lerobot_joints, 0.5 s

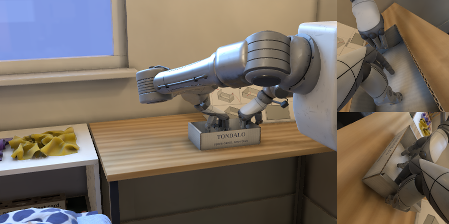R joints 53 36 -62 100 55 -57 -21, 657 -43 789, 32 -15 -94, 10 99 -13, 2, tips 16 33 134, 20 51 129, 7 50 66, -11 47 60. L joints 62 43 -69 87 96 -50 -39, 660 90 778, 1 -1 -100, -10 100 -1, 33, tips 13 -14 134, 17 -79 135, 7 -47 79, -11 -44 70. Torso joints 676. Base. Camera -709 713 1305, 92 -28 -27, -29 -96 -1
{"right_j1.pos": 52.6, "right_j2.pos": 36.1, "right_j3.pos": -62.5, "right_j4.pos": 100.2, "right_j5.pos": 54.6, "right_j6.pos": -57.4, "right_j7.pos": -20.9, "right_grip.pos": 2, "right_thumb_x.pos": 15.7, "right_thumb_y.pos": 32.6, "right_thumb_z.pos": 133.5, "right_index_x.pos": 19.7, "right_index_y.pos": 50.6, "right_index_z.pos": 128.6, "right_middle_x.pos": 7.0, "right_middle_y.pos": 50.2, "right_middle_z.pos": 65.9, "right_ring_x.pos": -10.8, "right_ring_y.pos": 47.2, "right_ring_z.pos": 60.0, "left_j1.pos": 61.5, "left_j2.pos": 42.6, "left_j3.pos": -69.3, "left_j4.pos": 87.3, "left_j5.pos": 96.0, "left_j6.pos": -49.8, "left_j7.pos": -38.5, "left_grip.pos": 32, "left_thumb_x.pos": 12.6, "left_thumb_y.pos": -14.0, "left_thumb_z.pos": 133.6, "left_index_x.pos": 16.7, "left_index_y.pos": -78.9, "left_index_z.pos": 134.8, "left_middle_x.pos": 7.0, "left_middle_y.pos": -47.0, "left_middle_z.pos": 78.6, "left_ring_x.pos": -10.7, "left_ring_y.pos": -44.1, "left_ring_z.pos": 69.8, "t1.pos": 676.1, "forward.pos": 0.0, "left.pos": 0.0, "turn_left.pos": 0.0}

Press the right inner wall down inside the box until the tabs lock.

{"right_j1.pos": 48.0, "right_j2.pos": 40.2, "right_j3.pos": -58.9, "right_j4.pos": 98.7, "right_j5.pos": 68.8, "right_j6.pos": -44.1, "right_j7.pos": -35.5, "right_grip.pos": 0, "right_thumb_x.pos": 18.8, "right_thumb_y.pos": 63.7, "right_thumb_z.pos": 121.8, "right_index_x.pos": 21.6, "right_index_y.pos": 40.0, "right_index_z.pos": 124.2, "right_middle_x.pos": 7.1, "right_middle_y.pos": 49.1, "right_middle_z.pos": 67.5, "right_ring_x.pos": -10.8, "right_ring_y.pos": 47.2, "right_ring_z.pos": 59.9, "left_j1.pos": 60.5, "left_j2.pos": 41.7, "left_j3.pos": -69.1, "left_j4.pos": 85.6, "left_j5.pos": 96.9, "left_j6.pos": -49.4, "left_j7.pos": -40.5, "left_grip.pos": 35, "left_thumb_x.pos": 12.6, "left_thumb_y.pos": -15.3, "left_thumb_z.pos": 133.7, "left_index_x.pos": 16.0, "left_index_y.pos": -87.4, "left_index_z.pos": 135.7, "left_middle_x.pos": 7.0, "left_middle_y.pos": -47.0, "left_middle_z.pos": 78.7, "left_ring_x.pos": -10.7, "left_ring_y.pos": -44.1, "left_ring_z.pos": 69.9, "t1.pos": 673.7, "forward.pos": 0.0, "left.pos": 0.2, "turn_left.pos": 0.1}
